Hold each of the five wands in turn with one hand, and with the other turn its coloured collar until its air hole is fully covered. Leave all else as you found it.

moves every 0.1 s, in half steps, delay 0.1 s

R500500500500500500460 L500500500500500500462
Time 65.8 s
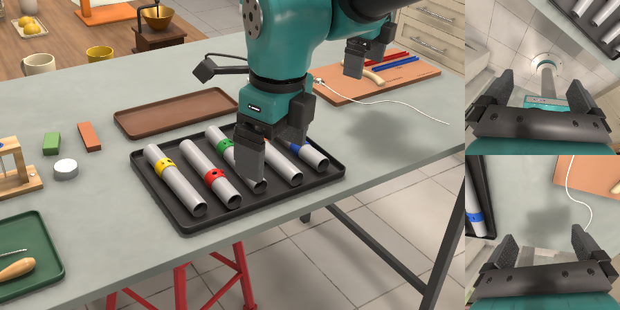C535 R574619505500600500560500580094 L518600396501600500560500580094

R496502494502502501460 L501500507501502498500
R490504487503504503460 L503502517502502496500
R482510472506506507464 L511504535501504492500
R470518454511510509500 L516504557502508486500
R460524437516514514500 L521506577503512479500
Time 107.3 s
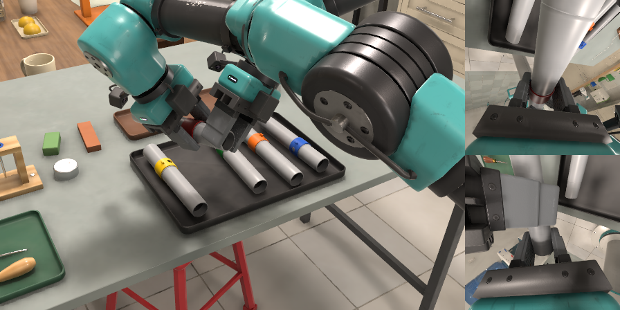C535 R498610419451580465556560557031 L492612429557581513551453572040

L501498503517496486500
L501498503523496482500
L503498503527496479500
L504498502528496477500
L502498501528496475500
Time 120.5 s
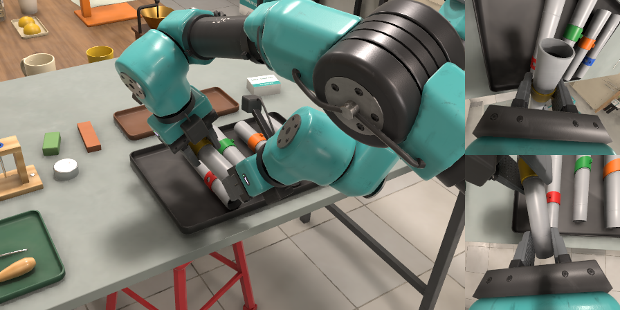C535 R507631420454574550575503566031 L493628440536591522575458552035

L498498499482494521500
L500498500487494514500
R500502500 L500498500491496509500
L500498500496498505500
hold
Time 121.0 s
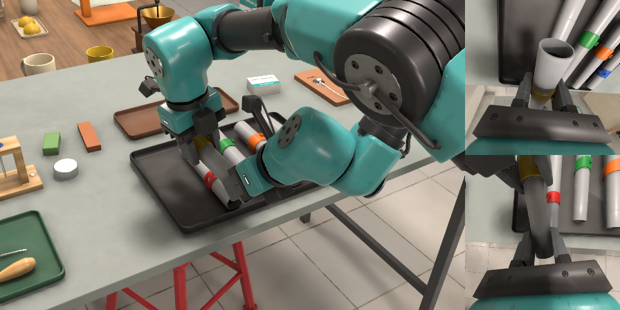C535 R507631420454574549575503566031 L492628439519598509577479560035

hold
L500498500499498502521
hold
hold
L500500500498500499500
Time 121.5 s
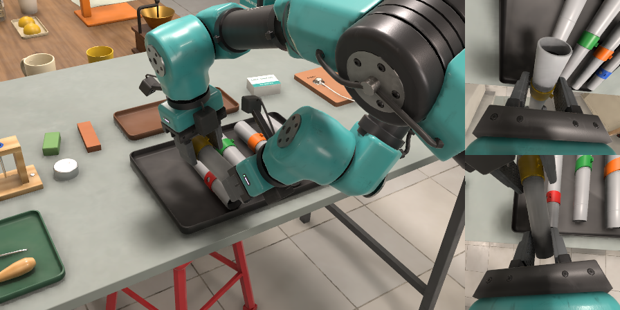C535 R507632420454574549575503566031 L492628439518598509577480561050

hold
hold
L500496500
L498490499
L495478498
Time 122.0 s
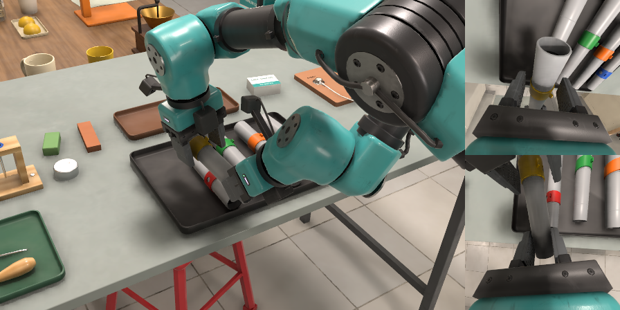C535 R507632420454574549575503566031 L492627439518598508577481561056

L491464496
L484458491
L475460482
R495502502498502499500 L459466469500500500538
R486504507497504497500 L444474458
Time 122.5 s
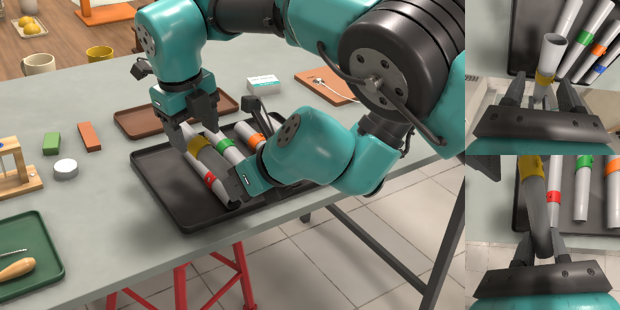C535 R507632420454574549575503566031 L489618437518598509577481561056

R469508515496508494500 L433482449
R450512524491512490500 L427486444
R438518527488514488500 L425490443
R437522529488514488500 L427492444
R446526524490512489500 L431492448
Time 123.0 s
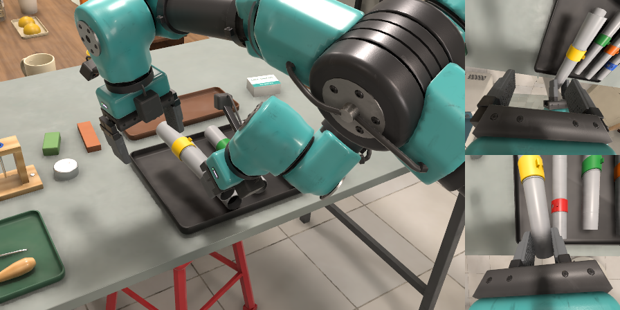C535 R496634425464581547581502559031 L471613423518598509577480561093

R462528516492510492500 L444492458
R478528510497506497500 L459496469
R489528504 L474496480
R497526501500500500500 L486500487
R500522500
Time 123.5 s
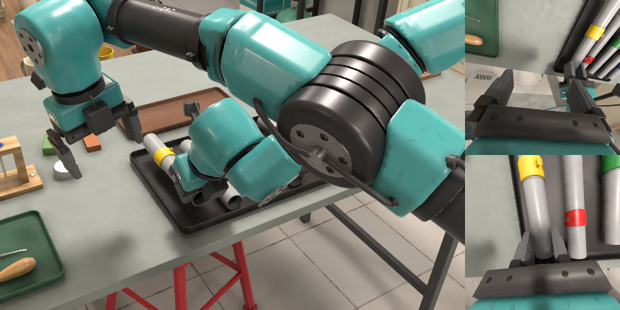C535 R487642429472585544585500553031 L457611413518598509577480561094

R500520500
R500516500 L499498502
R500512500
hold
R500504500500500500514
